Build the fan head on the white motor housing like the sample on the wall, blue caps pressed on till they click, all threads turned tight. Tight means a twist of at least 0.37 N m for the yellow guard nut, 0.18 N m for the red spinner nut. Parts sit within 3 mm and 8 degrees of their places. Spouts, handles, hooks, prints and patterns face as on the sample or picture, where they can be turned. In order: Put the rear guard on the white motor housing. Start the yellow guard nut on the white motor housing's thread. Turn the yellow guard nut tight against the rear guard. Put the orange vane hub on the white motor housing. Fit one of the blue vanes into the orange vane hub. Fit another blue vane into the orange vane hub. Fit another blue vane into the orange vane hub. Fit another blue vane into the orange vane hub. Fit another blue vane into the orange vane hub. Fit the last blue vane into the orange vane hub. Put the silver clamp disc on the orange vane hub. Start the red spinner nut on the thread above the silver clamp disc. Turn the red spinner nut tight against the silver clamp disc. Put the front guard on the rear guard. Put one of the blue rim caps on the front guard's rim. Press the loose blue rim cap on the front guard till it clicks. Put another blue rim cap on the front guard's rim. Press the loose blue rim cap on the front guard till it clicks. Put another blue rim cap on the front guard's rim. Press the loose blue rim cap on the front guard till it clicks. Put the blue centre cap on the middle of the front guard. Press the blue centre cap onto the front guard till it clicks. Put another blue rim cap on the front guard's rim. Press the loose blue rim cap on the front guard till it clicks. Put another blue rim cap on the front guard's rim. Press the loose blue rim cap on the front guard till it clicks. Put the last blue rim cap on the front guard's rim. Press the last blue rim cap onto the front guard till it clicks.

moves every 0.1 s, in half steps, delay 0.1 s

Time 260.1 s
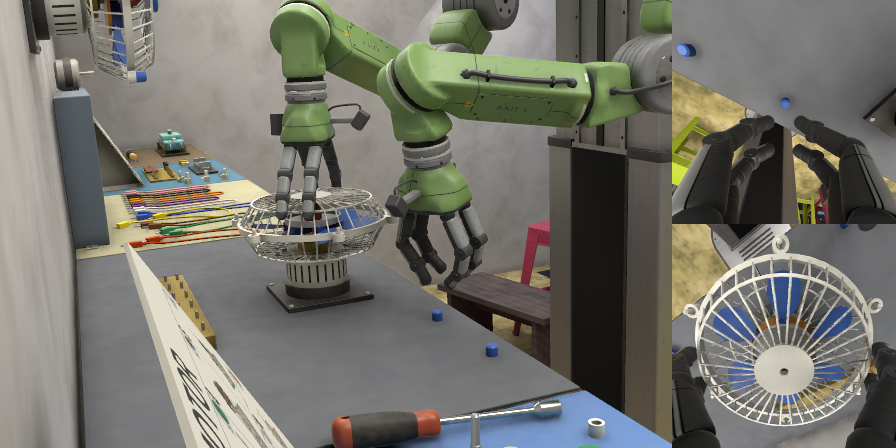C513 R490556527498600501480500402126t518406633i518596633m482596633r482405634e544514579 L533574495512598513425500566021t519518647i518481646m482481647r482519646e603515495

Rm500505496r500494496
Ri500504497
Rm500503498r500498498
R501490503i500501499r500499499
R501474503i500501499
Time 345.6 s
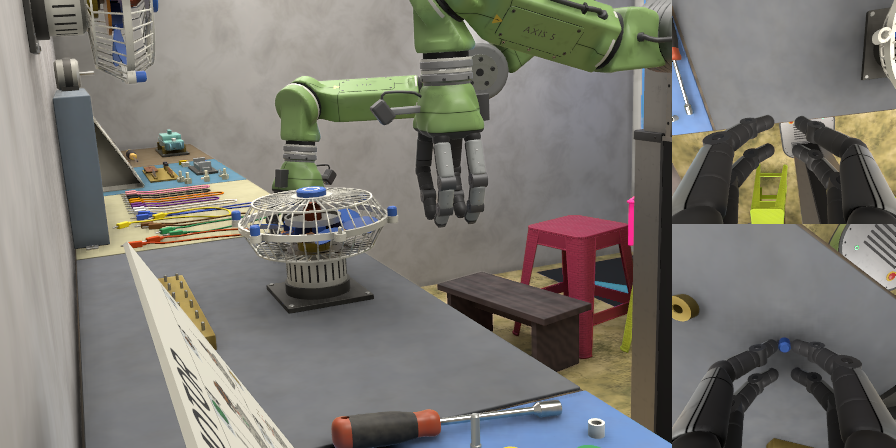C513 R479585586489599487575500434012t519487647i518515647m482515646r482486647e562514589 L534550476500600500482500598022t519519646i518481647m482481646r482518647e608503491

Rt500504498i500495498m500496498r500505498
Ri500495497m500497498
Rt500506498i500493497m500495498r500505498
hold
hold
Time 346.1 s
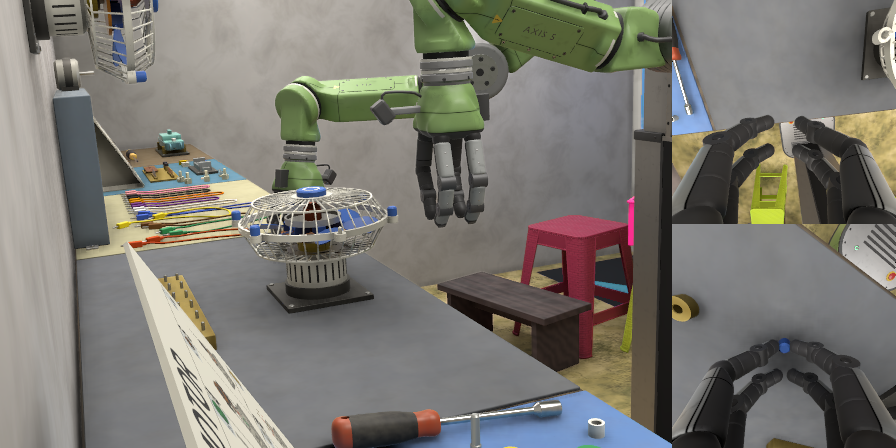C513 R479585586489599487575500434010t519488646i518514646m482510645r482491645e562514589 L534550476500600500482500598022t519519646i518481647m482481646r482518647e608503491

hold
R502478501i500494499m500501501 L493500484500498500500
R503454499 L479500466
R504428489500498500500 L462498442500496500500
R505412476500496500500t500504499 L451498427500494500500
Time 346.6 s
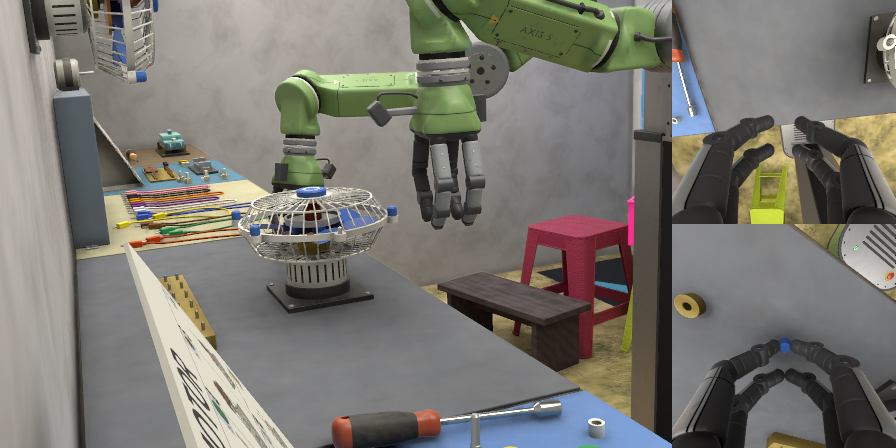C513 R479581586488599487575501434010t519489647i518515647m482509645r482493644e563513589 L531550473500600500481500598022t519519646i518481647m482481646r482518647e605503490

R509402461500492500500 L443498414500492500500
R513398445500488500500 L438498410500492500500
R517400434499486497500 L438498410497492501500
R517406427499484497500t499505498i500493497m500499499 L444498416497492501500
R518418419499482497500i500492497m500498499r500501500 L456498431499494502500
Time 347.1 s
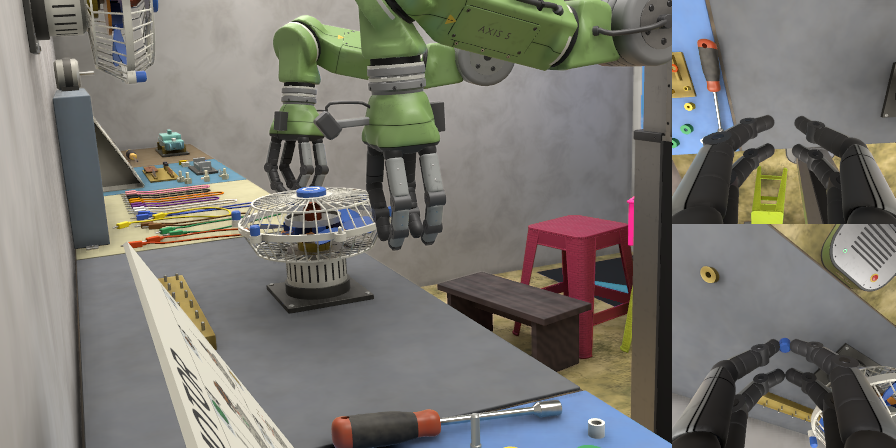C513 R481557576489598487580501440010t519489647i518514647m482509645r482493644e564507586 L517550452501600501475500597022t519519646i518481647m482481646r482518647e587499480

R523432408500480500500 L468496451499496504500
R527456397500476500500 L483498472
R527474391498474499500 L494498489499498502500
R527486386499474497500
R527490386498474499500
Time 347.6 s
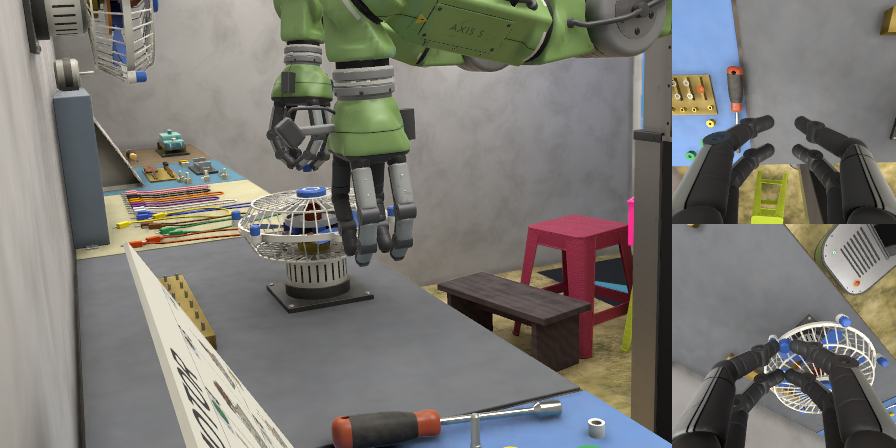C513 R486543551492599485590501456009t518489647i518514647m482508644r482493645e563502580 L509550441500600500472500596022t519519646i518481647m482481646r482518647e578496473

R527494386498474499500 L500500500
R527494386498476499500
R527494386498476499500
R527494386497474501500
R528498389497474501500
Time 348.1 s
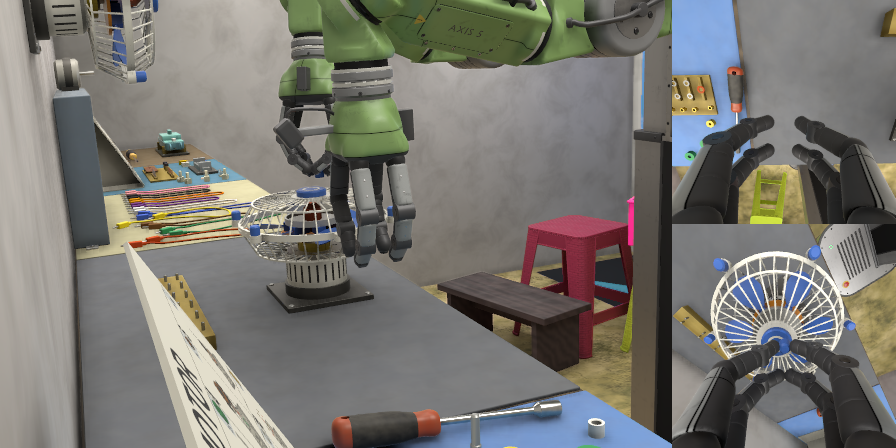C513 R493541522496599484597500477009t518489647i518514647m482508644r482493645e560500569 L509550441500600500471500596022t519519646i518481647m482481646r482518647e578496473

R526506394498476499500 L504498501
R521514412498480499500
R517522429497484501500
R511530461
R505534487t501505498i499492497
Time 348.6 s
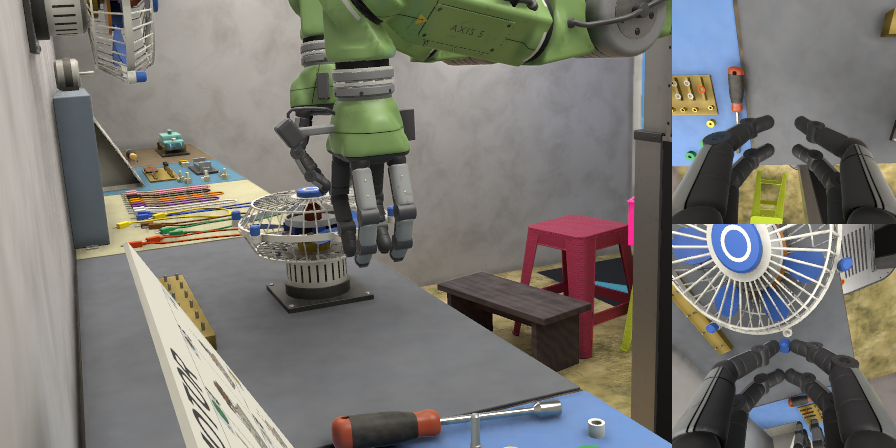C513 R499544496500599483600500496009t518489647i518514647m482508644r482493645e556499557 L509550440500600500471500596022t519519646i518481647m482481646r482518647e578496473

R501524503i499492497
R500508504t501504498i498494498m500501500r500499500
Ri498494498e500466500
R501498503500498500500i498494498
Ri498494498
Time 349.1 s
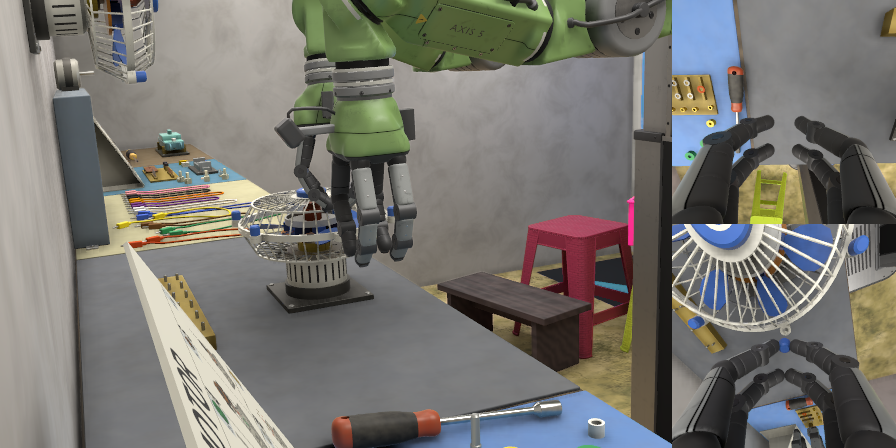C513 R499548495499598483600500497010t519488647i518514647m482508645r482493645e556501557 L509550441500600500471500596022t519519646i518481647m482481646r482518647e578496473

Ri498494498
Ri498494498
Ri498494498
Ri498494498 L503496503
R500498504i498494498
Ri499494498
